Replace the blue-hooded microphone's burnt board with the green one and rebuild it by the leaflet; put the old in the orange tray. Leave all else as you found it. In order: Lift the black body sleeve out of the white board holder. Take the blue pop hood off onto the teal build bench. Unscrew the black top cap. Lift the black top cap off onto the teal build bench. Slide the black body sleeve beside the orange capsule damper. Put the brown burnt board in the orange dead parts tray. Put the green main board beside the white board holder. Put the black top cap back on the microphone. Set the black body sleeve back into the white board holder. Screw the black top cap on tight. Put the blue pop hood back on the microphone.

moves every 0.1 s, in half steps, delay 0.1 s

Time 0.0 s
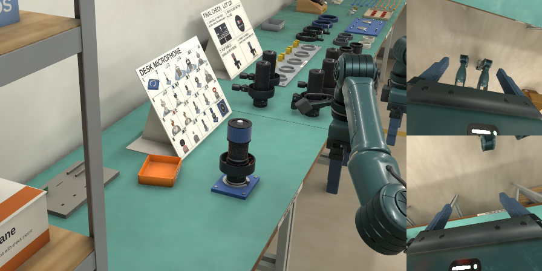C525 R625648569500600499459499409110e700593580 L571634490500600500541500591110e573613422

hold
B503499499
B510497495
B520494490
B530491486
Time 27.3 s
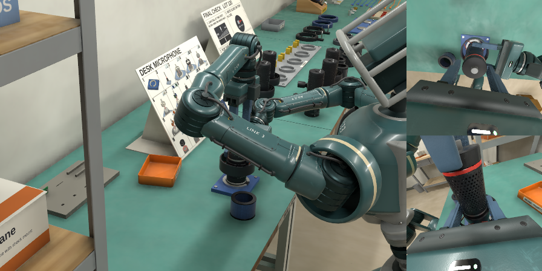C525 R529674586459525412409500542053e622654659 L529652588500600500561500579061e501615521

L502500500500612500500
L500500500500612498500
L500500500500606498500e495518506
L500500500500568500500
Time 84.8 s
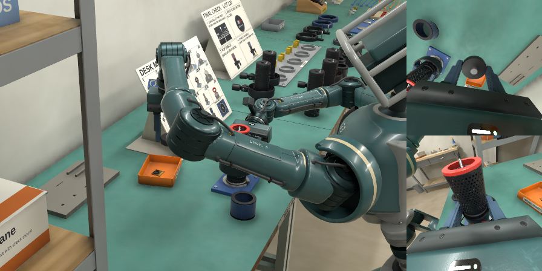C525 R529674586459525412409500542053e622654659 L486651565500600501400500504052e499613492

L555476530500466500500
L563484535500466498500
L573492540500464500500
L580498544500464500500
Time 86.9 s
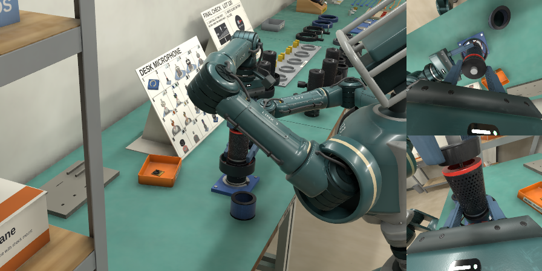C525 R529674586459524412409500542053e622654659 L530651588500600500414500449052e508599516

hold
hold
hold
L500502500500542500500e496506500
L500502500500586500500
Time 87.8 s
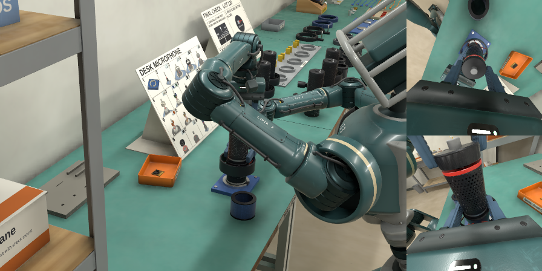C525 R529674586459524412409500542053e622654659 L529652588500600500401500515052e506604517

L500502502500606498500
L500502500500606500500
L502502500500606500500e493520507
L502502500500606498500
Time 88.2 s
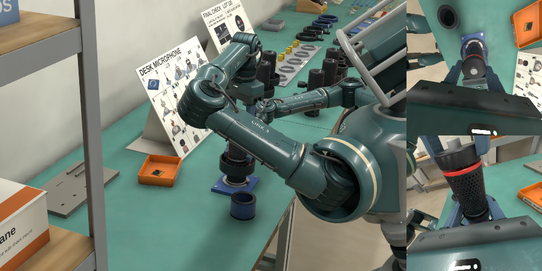C525 R529674585459524412409500542053e622654659 L529652588499600500448500586052e503610519

L502502500500608498500
L502502500500606498500
L502502500500606498500e495518506
L502502500500608498500
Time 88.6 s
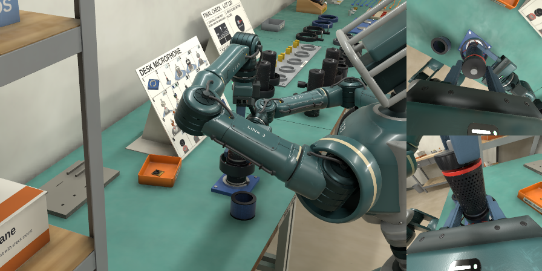C525 R529674585459524412409500542053e622654659 L529652588500600500514500599052e501614520

L502502500500608498500e500500500
L502502500500606498500
L504502498500606500500
L502502498500606498500e494518504
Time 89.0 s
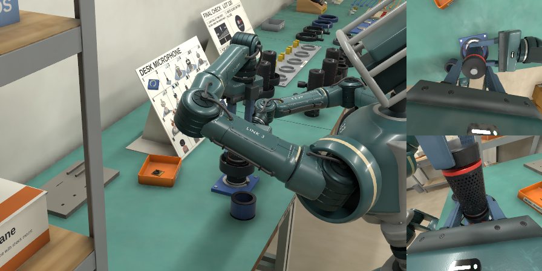C525 R529674585459524412409500542053e622654659 L529652588500600501580500560052e501615521

L502502500498606498500
L502502500498600498500
L502502498498564498500
hold
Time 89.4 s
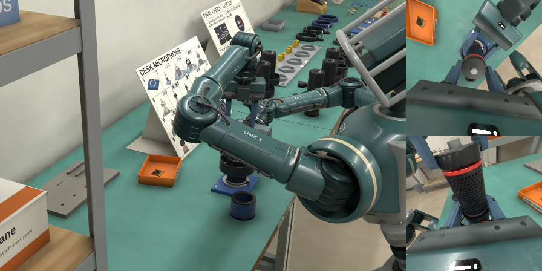C525 R529674585459524412409500542053e622654659 L529652588499600501599501489052e500619522

hold
hold
L500502498498500498514
L500502498498500498508
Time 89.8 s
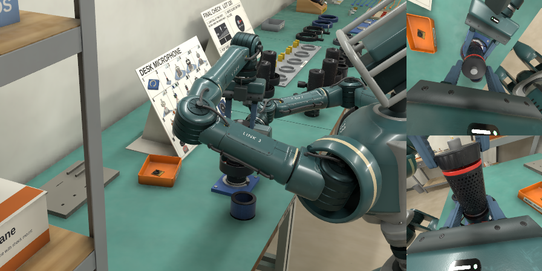C525 R529674585459524412409500542053e622654659 L529652588499600500598501478055e500620523

hold
hold
L500498500500474500500
L500500500500430500500e503482492
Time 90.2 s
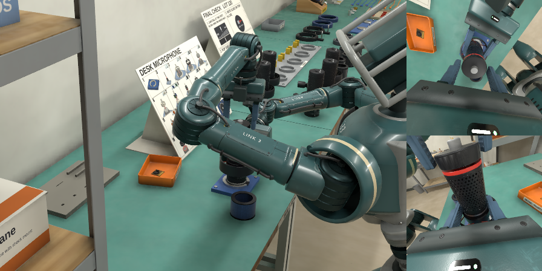C525 R529674585459524412409500542053e622654659 L529652588500600500598500480060e500620523

L500500500500398500500e511458483
L500500500500388500500e512454481
L500498500500388500500
L500500500500386500500
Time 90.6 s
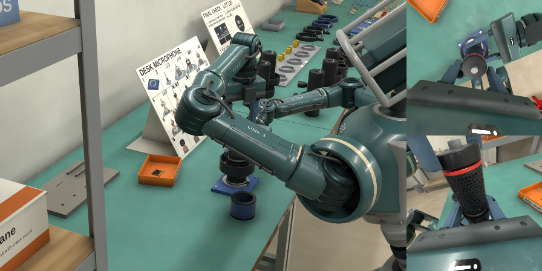C525 R529674585459524412409500542053e622654659 L529652588500600500581500559060e502612520

L500500500500386502500e509476491
L500500500500386502500
L500500500500388500500e513472491
L500502500500386500500
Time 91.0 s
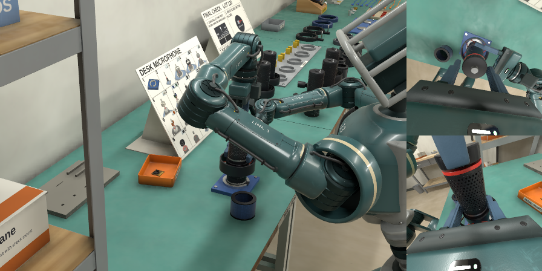C525 R529674585459524412409500542053e622654659 L530652588500600500520500598060e503608518

L500500500500386500500
L500500500500388500500e513472493
L500500500500388500500
L500500500500386502500
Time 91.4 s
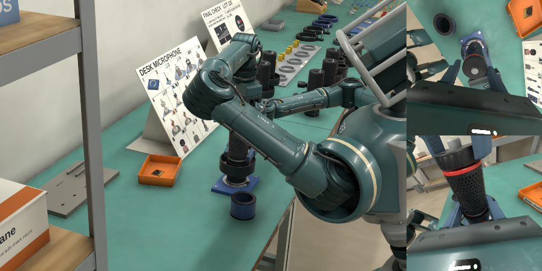C525 R529674585459524412409500542053e622654659 L529652588500600500442500581060e506603517

L500500500500386502500
L500500500500388502500
L500500500500386500500
L500500500500386500500
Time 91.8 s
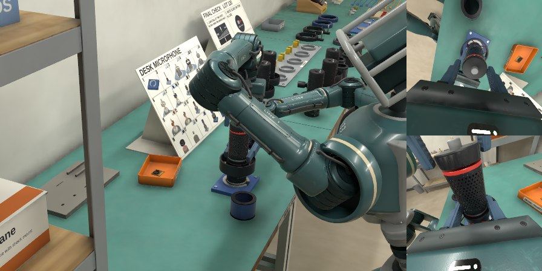C525 R529674585459524412409500542053e622654659 L530652588500600500401500511060e509597516

L500500500500388500500
L500500500500388502500e528468496
L498500500500386502500
L500500500500386500500
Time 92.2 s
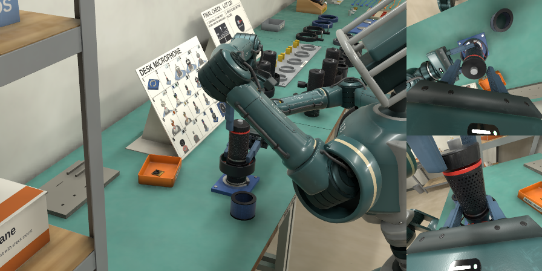C525 R529674585459524412409500542053e622654659 L529652588500600500425500434060e514592515

L500500500500386500500e532468499
L500500500500386502500
L500500500500388502500e530476502
L498500500500388500500e512492501
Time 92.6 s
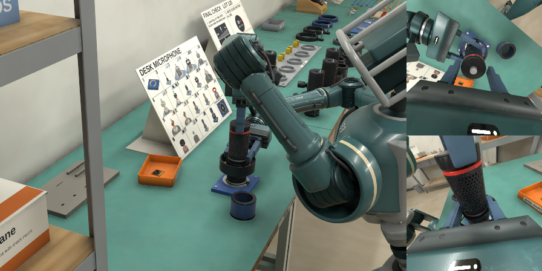C525 R529674585459524412409500542053e622654659 L530652588500600500510500400060e522584514

L498500500500388500500e500500502
L500500500500386500500
L500500500500412500500e516488503
L498498500500456500500
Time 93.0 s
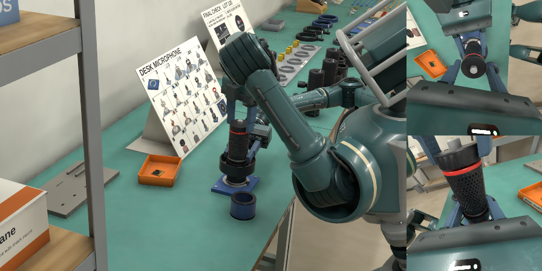C525 R529674585459524412409500542053e622654659 L529652588500600501572500431060e523583514

hold
L498500500
L500500500500502500460
L500500500500500500460
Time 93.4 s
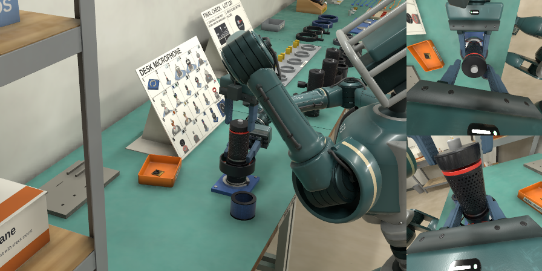C525 R529674585459524412409500542053e622654659 L529652588500600501580500439060e524582514

L500500500500500500460
L500500500498500500490
L500500500500508500490
L500500500500546500490
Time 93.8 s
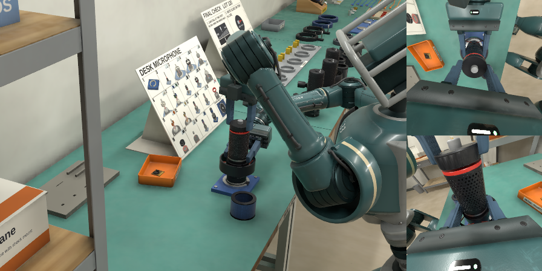C525 R529674586459524412409500542053e622654659 L529652588500600500579500439052e524582514

L500500500500590500500
L500500500500610498500
L500500500500612498500
L500500500500612498500
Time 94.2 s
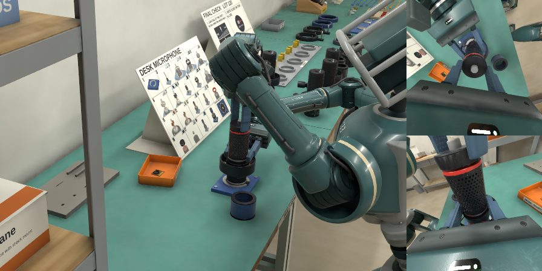C525 R529674585459524412409500542053e622654659 L529652588500600500527501404052e519587514

L500500500500614500500e474528504
L500500500500614500500
L502500500500612500500
L500500498498612498500
